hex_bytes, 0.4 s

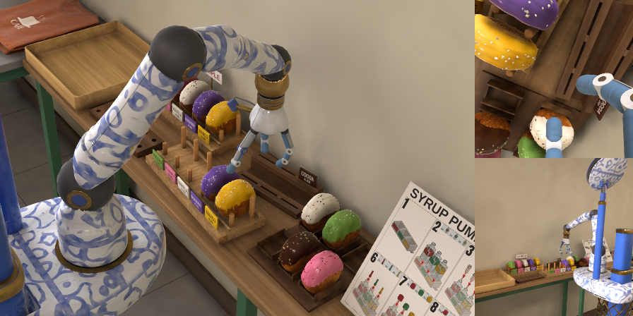R 99 1010 1318, 0 100 0, 83 0 56, 95, tips 0 -98 139, 30 17 146, -29 17 147. Base. Camera 1170, 2 61 79, 100 -3 0

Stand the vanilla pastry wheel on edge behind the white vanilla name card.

471AFA7FB7F980C7A7558800800800800800800800800800800800800
